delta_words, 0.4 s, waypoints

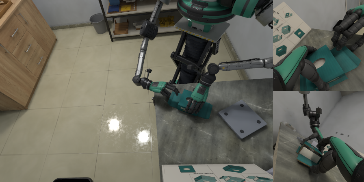R 118 781 473, 70 62 -35, 55 -78 -28, 67, tips 16 1 124, 24 84 126, 6 84 125, -10 40 66, -22 40 59. L 215 797 421, -15 99 2, 47 6 88, 96, tips 15 21 118, 21 -110 122, 4 -105 126, -13 -105 122, -29 -105 102. Base. Camera 834, -10 83 54, 99 12 0

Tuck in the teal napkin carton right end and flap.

R left 3 up 1 away 1 tipaway 0 close 7t499507500i500500500m500500500r500500499l500500500 L left 1 down 7 away 1 tipaway 1 tipright 1t500496501i501513504m500503500r500503501l499498499 B500500500
